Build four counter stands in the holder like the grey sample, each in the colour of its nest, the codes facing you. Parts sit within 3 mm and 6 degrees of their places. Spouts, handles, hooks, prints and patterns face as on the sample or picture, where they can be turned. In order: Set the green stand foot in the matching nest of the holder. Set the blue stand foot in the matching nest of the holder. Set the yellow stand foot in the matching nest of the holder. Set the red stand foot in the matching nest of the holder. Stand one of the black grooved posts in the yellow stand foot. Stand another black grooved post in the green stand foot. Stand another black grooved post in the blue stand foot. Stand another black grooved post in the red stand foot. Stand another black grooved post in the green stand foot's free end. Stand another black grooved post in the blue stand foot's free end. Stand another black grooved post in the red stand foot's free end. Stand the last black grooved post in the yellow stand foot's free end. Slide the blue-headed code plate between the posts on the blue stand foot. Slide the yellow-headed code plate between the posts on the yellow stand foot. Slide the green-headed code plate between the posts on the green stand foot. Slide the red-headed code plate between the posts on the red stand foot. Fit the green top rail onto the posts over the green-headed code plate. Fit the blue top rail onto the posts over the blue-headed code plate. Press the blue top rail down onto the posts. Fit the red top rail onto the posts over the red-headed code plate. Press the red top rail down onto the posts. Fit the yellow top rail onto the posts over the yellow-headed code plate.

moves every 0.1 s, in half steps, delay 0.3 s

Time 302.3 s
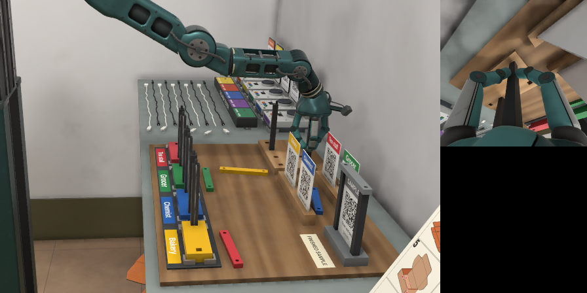C521 R565636607501600500413501451012t500486652i510506651m486508651e485567588

R499488502e502480501
R499470502t500512494i488493492m514491491e500466500
R499452502t500509495i491494494m511492493e500460500
R497442501m511492493e498460499
R498448499m511492493e498460499
R501454498m511492493e500458500
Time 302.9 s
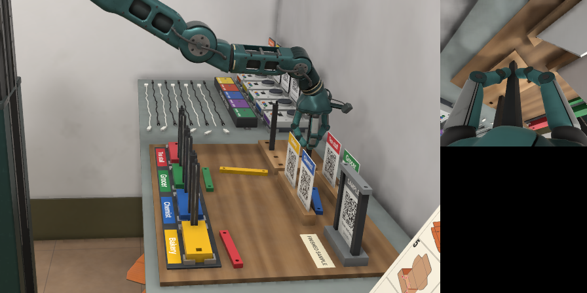C521 R565633607500600500413500451012t500485652i510506651m486508651e485563588

R501460498m511492493e500458500
R500464500m511492493e502456501
R500476500i491494494m511492493e504458500
Ri491494494m511491493
